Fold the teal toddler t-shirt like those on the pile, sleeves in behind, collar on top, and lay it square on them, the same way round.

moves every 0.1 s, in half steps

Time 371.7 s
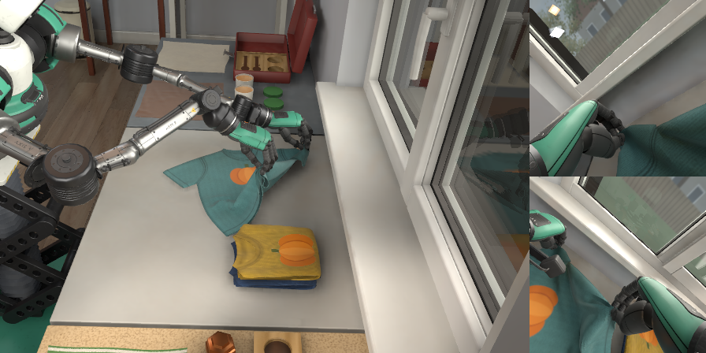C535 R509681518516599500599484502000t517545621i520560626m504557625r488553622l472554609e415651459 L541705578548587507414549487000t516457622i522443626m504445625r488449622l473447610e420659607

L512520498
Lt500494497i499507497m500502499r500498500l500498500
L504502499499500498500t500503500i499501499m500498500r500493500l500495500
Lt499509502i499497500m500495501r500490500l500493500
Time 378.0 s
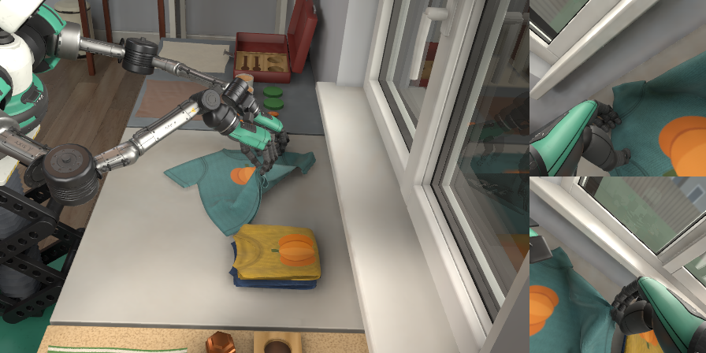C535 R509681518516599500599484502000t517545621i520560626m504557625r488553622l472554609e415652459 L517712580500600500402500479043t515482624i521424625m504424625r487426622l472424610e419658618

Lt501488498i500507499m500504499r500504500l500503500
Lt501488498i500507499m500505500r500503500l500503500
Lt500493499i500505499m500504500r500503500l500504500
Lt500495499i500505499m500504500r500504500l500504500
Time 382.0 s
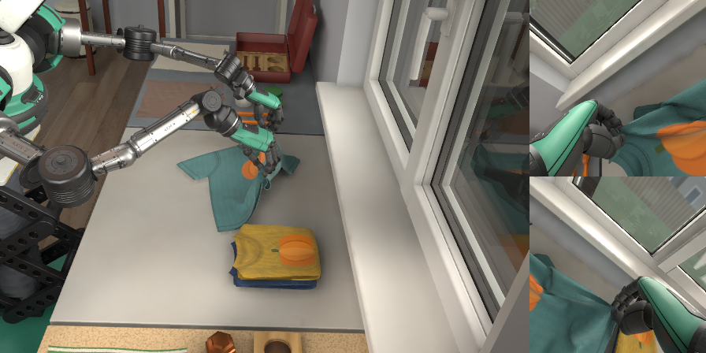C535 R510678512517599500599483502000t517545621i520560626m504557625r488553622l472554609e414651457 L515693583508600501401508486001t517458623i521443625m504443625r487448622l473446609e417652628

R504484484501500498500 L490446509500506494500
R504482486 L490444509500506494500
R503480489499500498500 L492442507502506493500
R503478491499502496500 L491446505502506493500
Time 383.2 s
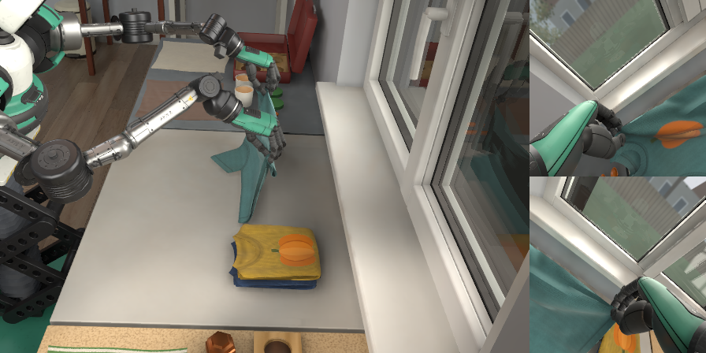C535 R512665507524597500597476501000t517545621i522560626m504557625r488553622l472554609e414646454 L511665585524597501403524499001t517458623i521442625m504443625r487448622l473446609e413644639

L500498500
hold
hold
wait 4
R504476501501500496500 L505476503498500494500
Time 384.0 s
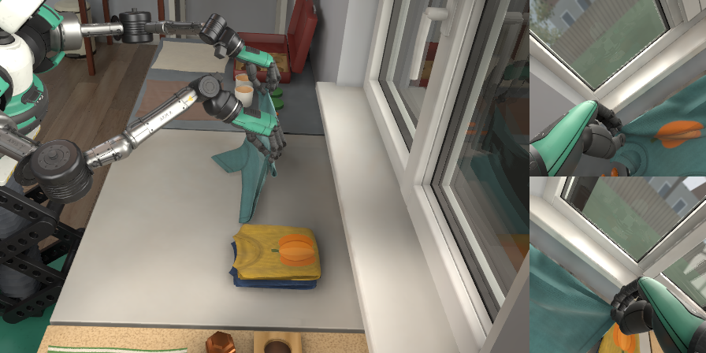C535 R513665507524597500597476501000t518545621i522560626m504557625r488553622l472554609e414646454 L511665585524597501403524499001t517458623i521442625m504443625r487448622l473446609e413644639

R509454502502500491500 L509454503499500490500
R511440501501500489500 L512440505500500487500
R511444501501500489500 L512444505501500489500
R513446500500500487500 L512446505501500489500
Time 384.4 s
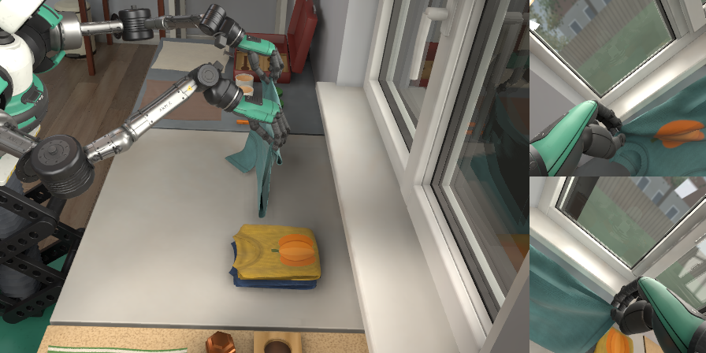C535 R515655507530595501595470501000t518545621i522560626m504557625r488553622l472554609e414643455 L514655586530595500405530499000t517458623i521442625m504443625r487448622l473446609e413641639

R515450502500500487500 L514450504500500487500
R515456502498500488500 L514456504500500487500
R515460502499500490500 L514460504500500487500e501484498
R515462502501500489500 L514462504501500489500
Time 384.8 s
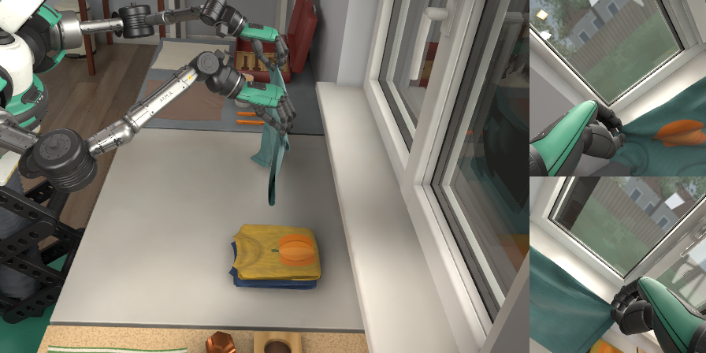C535 R518646508538593500593462502000t518545621i522560626m504557625r488553622l472554609e415641456 L517646587538593501407538499000t517458623i521442625m504443625r487448622l473446609e414639638

R515464500501500489500 L516464504501500489500
R515468502501500489500 L516468504499500490500
R517470501499500490500 L518470503499500490500
R519472501499500490500 L517472501500500492500
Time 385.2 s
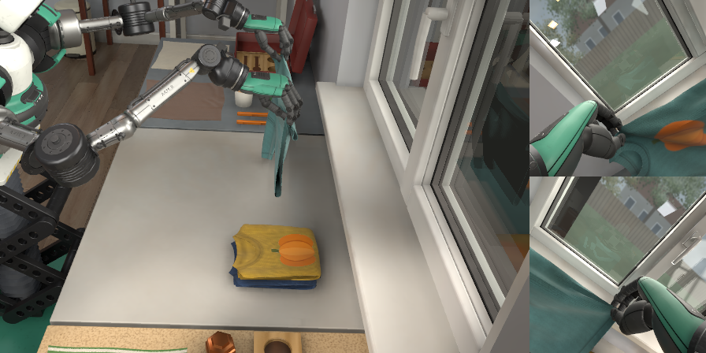C535 R522640508544590501590456501000t518545621i522560626m504557625r488553622l472554609e416639458 L521639587544590500410544499000t517458623i521442625m504443625r487448622l473446609e414637637

R517472501502500491500e504486507 L517472501502500491500
R517476501502500491500 L517474501501500489500
R517478501501500489500 L518478503501500489500
R519482501499500490500 L518480503499500490500
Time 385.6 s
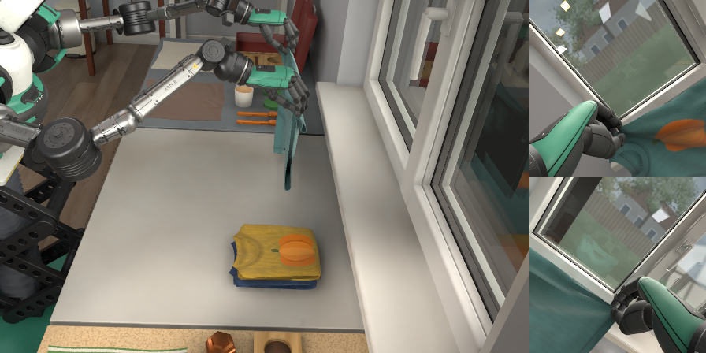C535 R526635508550587501587450501000t518545621i522560626m504557625r488553622l472554609e417637460 L525634588550587501413550499000t517458623i521442625m504443625r487448622l473446609e415636635

R519484501500500492500 L518484503500500492500
R513490500 L513490500
hold
hold
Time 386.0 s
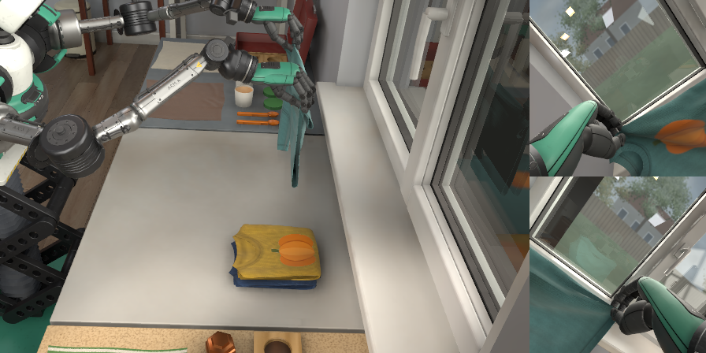C535 R529633508553585501585447501000t518545621i522560626m504557625r488553622l472554609e418637461 L528632588553585501415553499000t517458623i521442625m504443625r487448622l473446609e416635633

hold
hold
hold
hold
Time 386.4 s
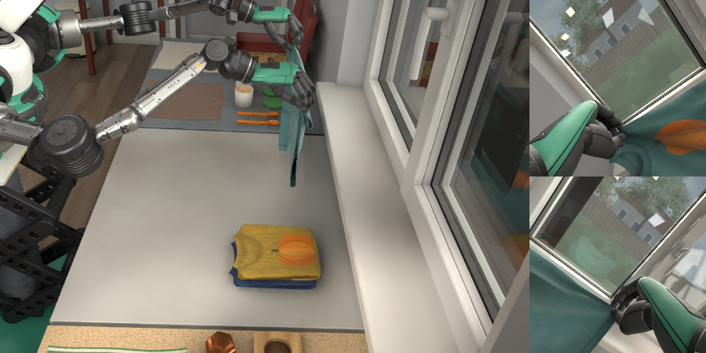C535 R529633508553585501585447501000t518545621i522560626m504557625r488553622l472554609e418637461 L528632588553585501415553499000t517458623i521442625m504443625r487448622l473446609e416635633

hold
hold
hold
hold
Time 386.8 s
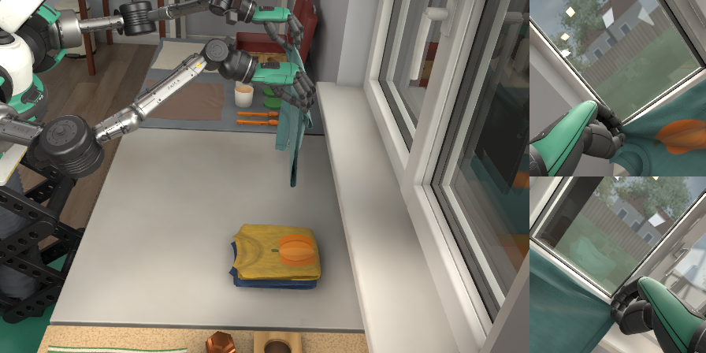C535 R529633508553585501585447501000t518545621i522560626m504557625r488553622l472554609e418637461 L528632588553585501415553499000t517458623i521442625m504443625r487448622l473446609e416635633

hold
hold
hold
hold
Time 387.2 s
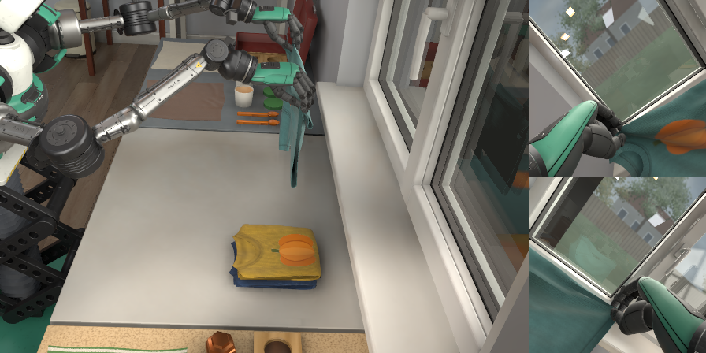C535 R529633508553585501585447501000t518545621i522560626m504557625r488553622l472554609e418637461 L528632588553585501415553499000t517458623i521442625m504443625r487448622l473446609e416635633

hold
hold
hold
hold
hold
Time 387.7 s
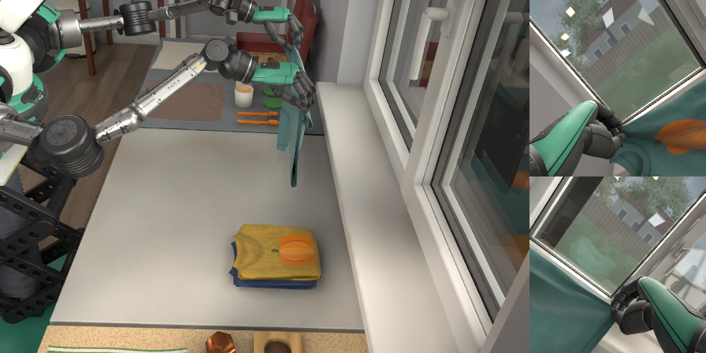C535 R529633508553585501585447501000t518545621i522560626m504557625r488553622l472554609e418637461 L528632588553585501415553499000t517458623i521442625m504443625r487448622l473446609e416635633

hold
R487506500 L487506500
R475514499 L475514501
R466520498 L467520501501500502500
R466518498501500502500 L465520500e484508530
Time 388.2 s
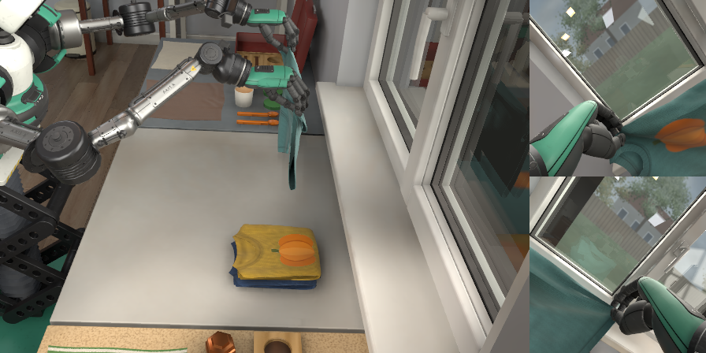C535 R525635508553585501585447502000t518545621i522560626m504557625r488553622l472554609e416639458 L524635588553585501415553499000t517458623i521442625m504443625r487448622l473446609e414637637

R466522498 L464522498
R465524500 L465524500499500502500
R465524500501500502500 L465526500499500504500
R462528499499500504500e484508475 L462528499
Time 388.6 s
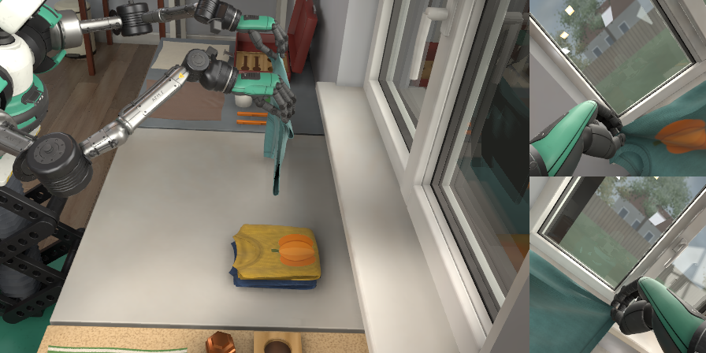C535 R518640508552586501586448501000t518545621i522560626m504557625r488553622l472554609e413642453 L517640588551586500414551499000t517458623i521442625m504443625r487448622l473446609e411639642

R462530499499500504500e482506474 L462530499501500504500
R460532497499500504500 L460532499499500504500
R460536497500500506500 L460536499500500506500
R458536498 L458538500
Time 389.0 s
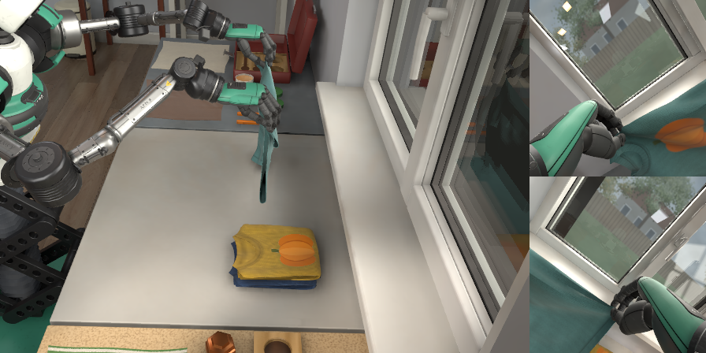C535 R510646507549587500587451501000t518545621i522560626m504557625r488553622l472554609e409644448 L509646588549587501413549499000t517458623i521442625m504443625r487448622l473446609e408642647

R458540500501500504500 L458538498499500504500
R460538497501500504500 L460536497499500504500
R473524500 L474524497
R489508499499500502500 L489510499
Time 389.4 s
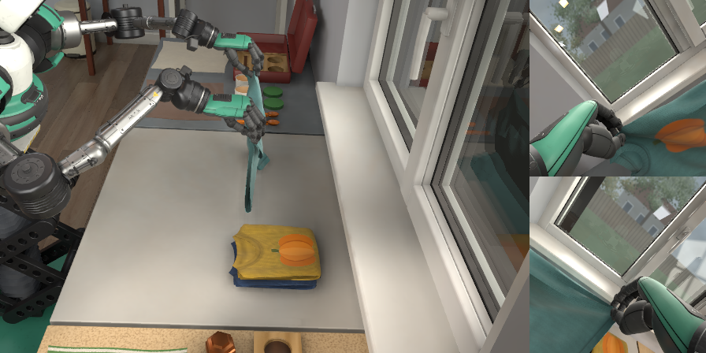C535 R502654507548588501588452501000t518545621i522560626m504557625r488553622l472554609e405647443 L501653588547588501412547499000t517458623i521442625m504443625r487448622l473446609e404645651

hold
hold
hold
hold
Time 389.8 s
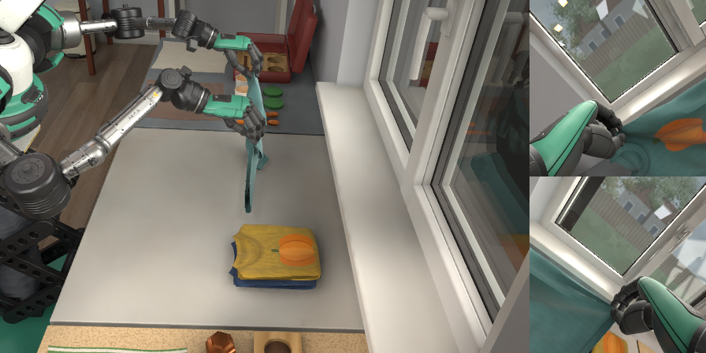C535 R502654507547588500588453501000t518545621i522560626m504557625r488553622l472554609e406647444 L501654588547588501412547499000t517458623i521442625m504443625r487448622l473446609e404645651

hold
hold
hold
hold
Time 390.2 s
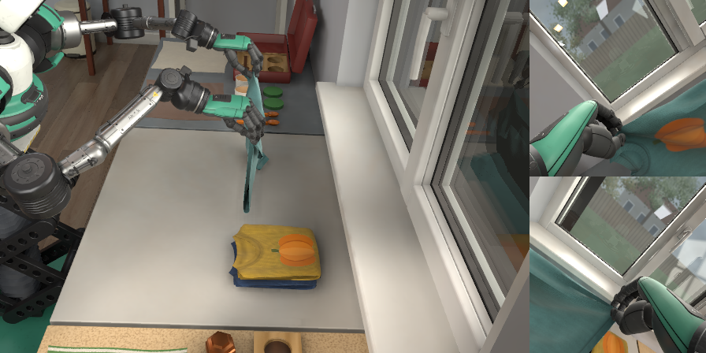C535 R502654507547588500588453501000t518545621i522560626m504557625r488553622l472554609e406647444 L501654588547588501412547499000t517458623i521442625m504443625r487448622l473446609e404645651

hold
hold
hold
hold
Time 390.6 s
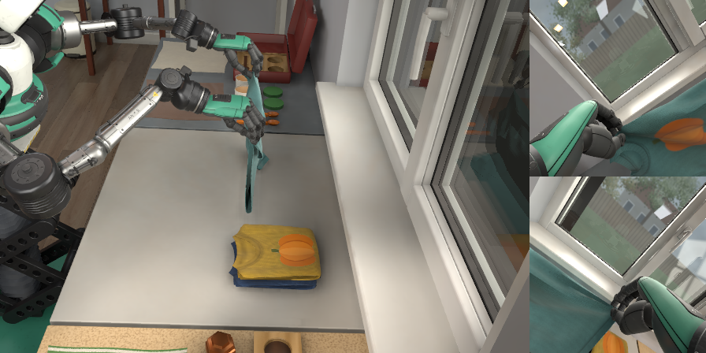C535 R502654507547588500588453501000t518545621i522560626m504557625r488553622l472554609e406647444 L501654588547588501412547499000t517458623i521442625m504443625r487448622l473446609e404645651

hold
hold
hold
hold
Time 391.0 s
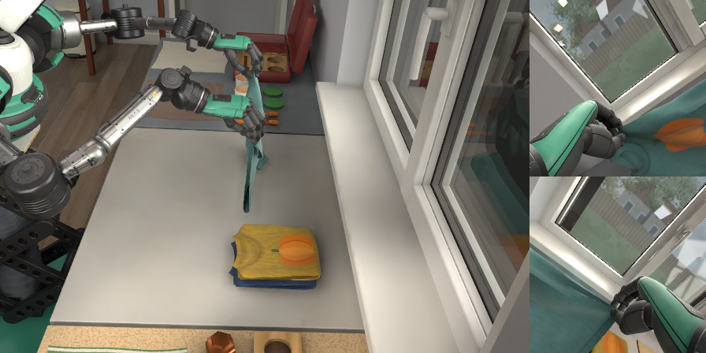C535 R502654507547588500588453501000t518545621i522560626m504557625r488553622l472554609e406647444 L501654588547588501412547499000t517458623i521442625m504443625r487448622l473446609e404645651

hold
hold
hold
hold
hold
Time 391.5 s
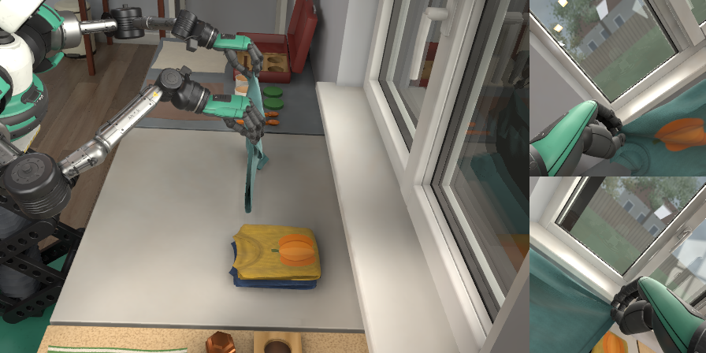C535 R502654507547588500588453501000t518545621i522560626m504557625r488553622l472554609e406647444 L501654588547588501412547499000t517458623i521442625m504443625r487448622l473446609e404645651

R475522499501500502500 L477522499501500502500
R454546499 L454546499
R439562497501500504500 L439562499499500504500e467516531
R441558497499500504500e468512470 L439558499499500504500
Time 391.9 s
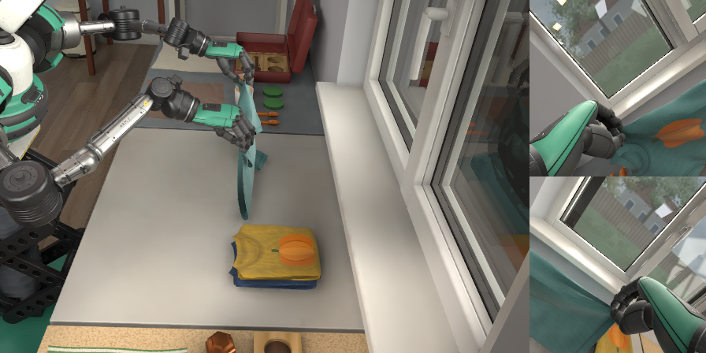C535 R495661507546589501589454501000t518545621i522560626m504557625r488553622l472554609e402650440 L494661588546589501411546498000t517458623i521442625m504443625r487448622l473446609e400648655

R443556498499500504500 L443556498500502506500
R446554500499500504500 L445556498
R446554500500500506500 L447554497499500504500
R445550498 L447552497501500504500
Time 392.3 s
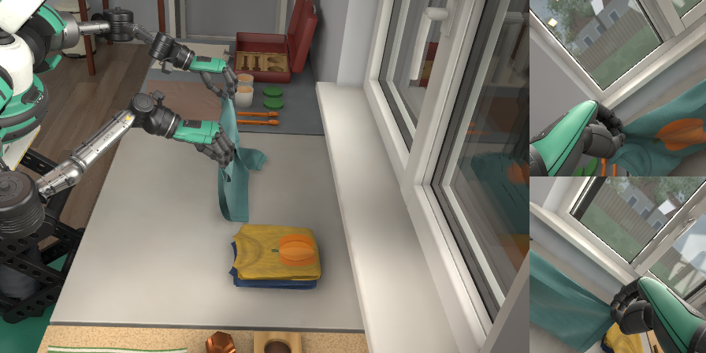C535 R484673507543590500590457501000t518545621i522560626m504557625r488553622l472554609e396652435 L483672588543590500410543499000t517458623i521442625m504443625r487448622l473446609e394651660

R447548497501500504500 L449548498502500506500
R449548498502500506500 L449548498500500506500
R454546499500500506500 L452546500500500506500
R454544499 L454546499500500506500
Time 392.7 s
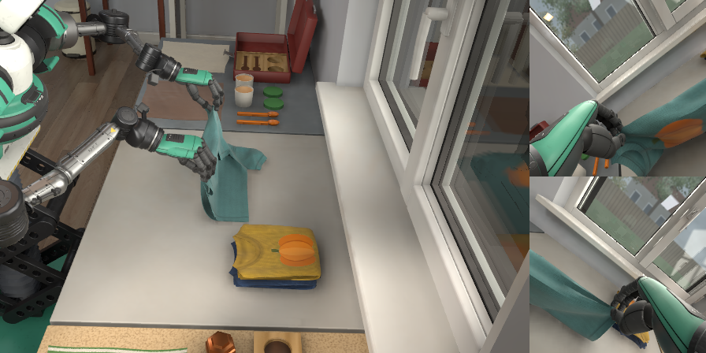C535 R474682507540591501591460501000t518545621i522560626m504557625r488553622l472554609e390655432 L473682588540591500409540499000t517458623i521442625m504443625r487448622l473446609e389654663

R454542499499500504500 L454542499e480502510
R455540497500500506500 L456540499499500504500
R456540499500500506500 L456540499500500506500
R458538498500500506500 L458540498500500506500
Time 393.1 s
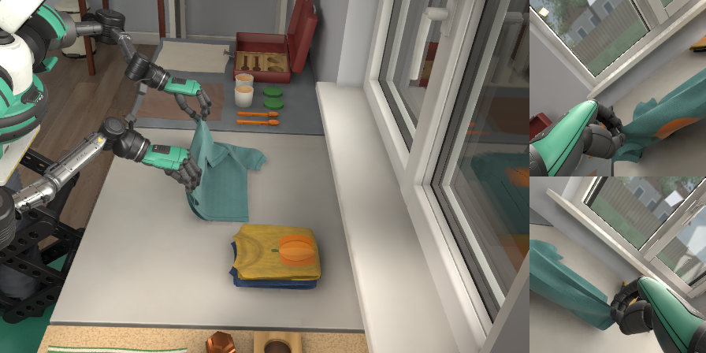C535 R465691507538593501593462501000t518545621i522560626m504557625r488553622l472554609e385656429 L464690587537593500407537499000t517458623i521442625m504443625r487448622l473446609e385655665

R458538500500500506500e485500492 L458538498500500506500
R460536499500500506500 L460536499500500506500
R460534499500500506500 L460536499502500506500
R462534499500500506500 L462534499500500506500
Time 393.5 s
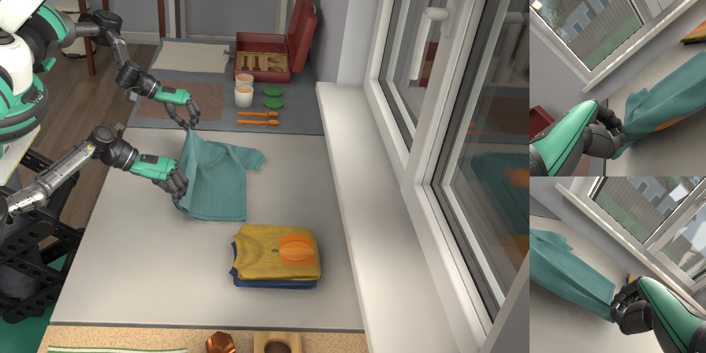C535 R458697507534594501594466501000t518545621i522560626m504557625r488553622l472554609e382656428 L456697587534594500406534499000t517458623i521442625m504443625r487448622l473446609e382656666

R462532499500500506500 L462532499500500506500
R466528498499500504500 L466528500
R477516499 L479518500
L491506498501500502500
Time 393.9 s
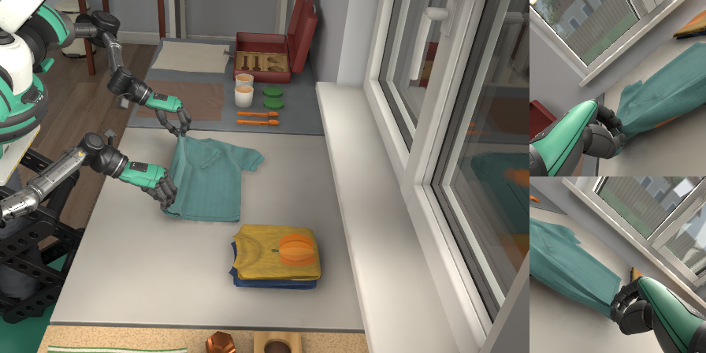C535 R450704507531595500595469501000t518545621i522560626m504557625r488553622l472554609e379657427 L449703587531595500405531499000t517458623i521442625m504443625r487448622l473446609e379658667

R500500500
L500498500
hold
hold
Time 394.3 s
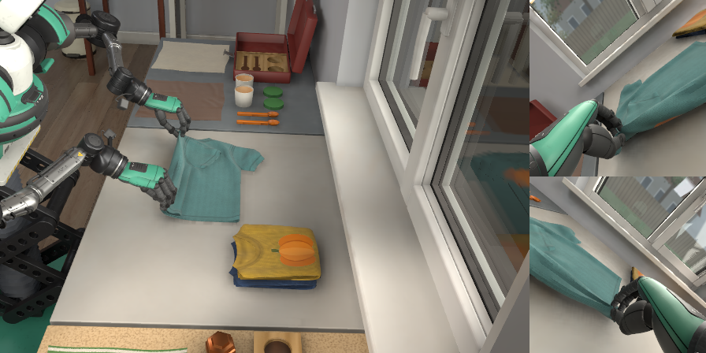C535 R450704507531595500595469501000t518545621i522560626m504557625r488553622l472554609e380657427 L449703587531595501405531499000t517458623i521442625m504443625r487448622l473446609e379658667

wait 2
R496504499501500502500 L496504499499500502500
R489508499500500506500 L489508499499500504500
R485512498500500508500 L485514500500500508500
R483512499499500511500 L484516501501500510500
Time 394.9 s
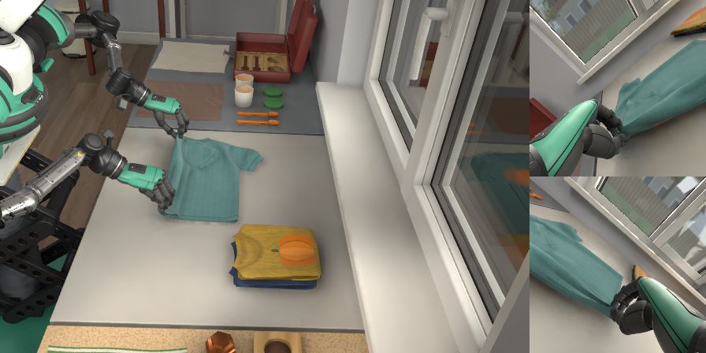C535 R448705507528596500596472501000t518545621i522560626m504557625r488553622l472554609e379657427 L447705587528596500404528499000t517458623i521442625m504443625r487448622l473446609e379658667

R481514499499500511500 L484516501499500511500
R481512499499500511500 L481516499499500511500
R483512499500500508500 L484514501498500509500
R487510498500500508500t502524487m500491496 L485512500500500508500
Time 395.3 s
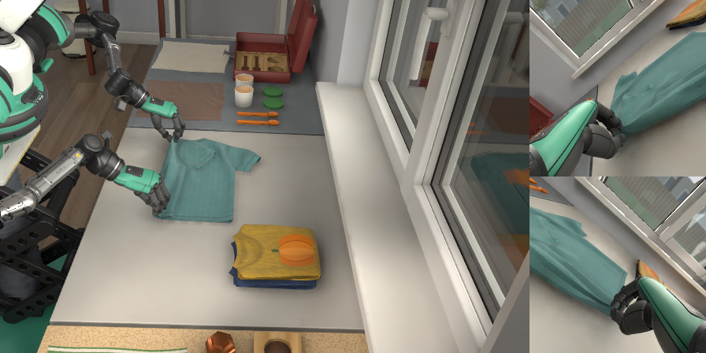C535 R444708506521598500598479501000t518545621i522560626m504557625r488553622l472554609e379657426 L443708587521598500402521499000t517458623i521442625m504443625r487448622l473446609e378658667

R489506499500500506500t500516493i498486495m500494498r500502500l500502500 L490508501500500506500t500494498i499506498m500503499r500498500l500498500
R492500500500500506500t498501499i498494498m500499499r500505500l500506500 L492502500500500506500t499502500i499501499m500500499r500494500l500494500
R494498500t498486502i499504499m500507500r500507499l500508500 L494500500t498512501i500494500m500493500r500489500l500492500
R494498500t498489503i499500500m500503500r500506500l500506500 L494498500t498508501i500497500m500497500r500493500
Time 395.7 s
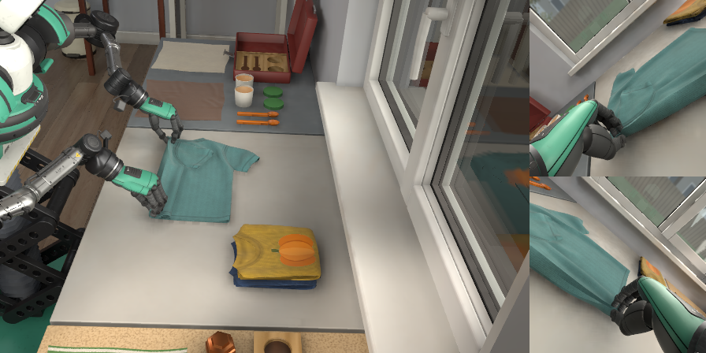C535 R443709506517598500598483501002t516542622i521559625m504558625r488557621l472560609e378657426 L442709587517599500401517499005t516462623i521442625m504441625r487442621l473441609e378658667

R494500500t498483503i500507501m500508501r500509500l500508500 L494500500t499512502i500492501m500492501r500491500l500493500
R494500500t499489501i500508500m500507500r500510501l500509500 L494500500t500509501i500493501m500493501r500492500l500492500
Rt500493500i500507500 Lt500507500i500494500m500494500l500492500
Rr500504500
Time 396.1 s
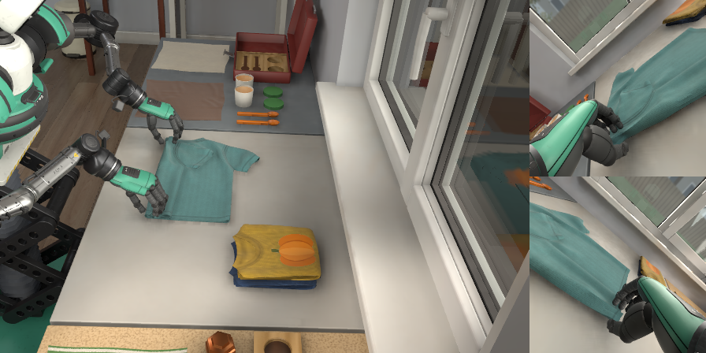C535 R441709506517598500598483501026t515526625i521568625m504567625r488568622l472569609e378657426 L440710587517599500401517499026t515474625i521433626m504432626r487432621l472431609e378658667

Ri500501500 L500498500
hold
hold
R502490499499500504500t500499500i500501500m500501500r500501500l500501500 L502490499501500504500t500501500i500499500m500499500r500499500l500499500
R502480501500500508500t500498500i500502500m500502500r500502500l500502500 L502480499500500506500t500502500i500498500m500498500r500498500l500498500
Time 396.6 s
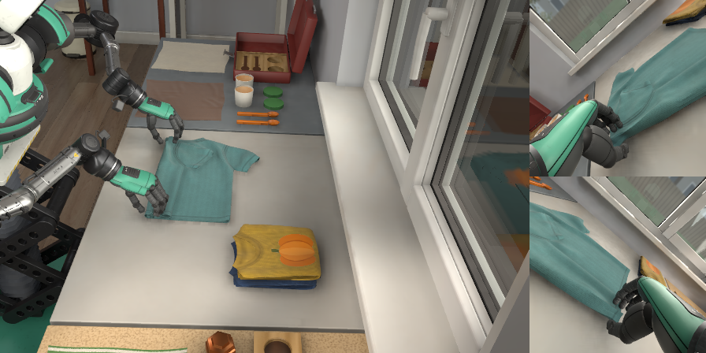C535 R441708506516599500599484501028t515525624i521569625m504568625r488569622l472571609e378657426 L440709587516599500401516499028t515475624i521432625m504432625r487431621l472429609e378658667

R506472500498500509500l500502500 L504472501500500508500i500498500
R506472500499500511500t500498500i500502500m500503500r500502500l500503500 L506470500499500511500t500502500i500497500m500498500r500498500l500498500e513480500
R508468500499500511500l500502500 L508468500499500511500i500498500
R508468500501500510500t500498500i500502500r500502500l500502500 L508468500499500511500t500502500i500498500m500498500r500498500l500498500
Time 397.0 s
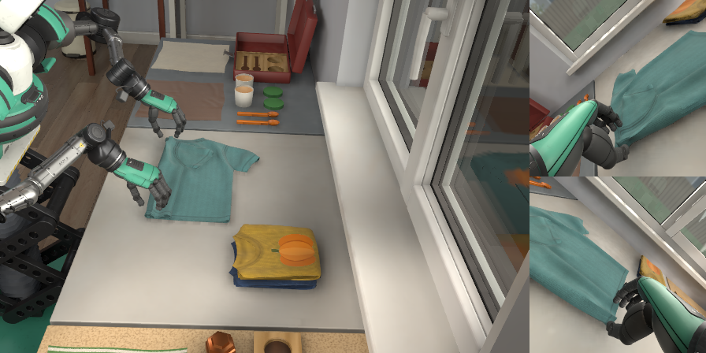C535 R443703506509600500600491501033t515523624i521571625m504571625r488572622l472574609e380655427 L441703587510600500400510499033t515477624i521429625m504429625r487429622l472427609e380654667

R513466500500500506500i500501500r500501500 L513466500
R517464501499500504500t500498500i500501500m500501500r500501500l500501500e515486502 L519464501501500504500t500502500i500499500m500498500l500498500
R527462500i500501500r500501500l500501500e518486505 L527462500501500502500r500499500
R535462500501500502500t501498500m500502500l500502500e521488508 L535462498501500504500t500502500i500499500r500499500
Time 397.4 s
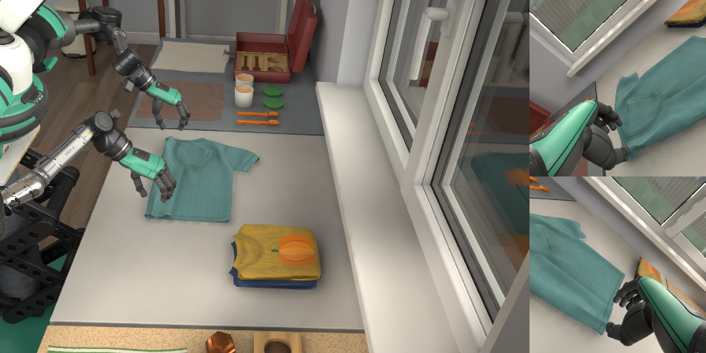C535 R446696506506600500600494501036t514521624i521572625m504572625r488573622l472575609e384652428 L445696587506600500400506499037t515479624i521428625m504427625r487427622l472425609e383652666

R544460499501500502500i500501500r500501500 L543460498i500499500m500499500l500499500
R550458500499500502500i500502500r500502500 L549458498499500502500i500498500m500499500r500498500l500499500
R556454500499500502500t500499500 L556454500499500502500m500499500l500499500
R554458500i500501500r500501500 L556456500
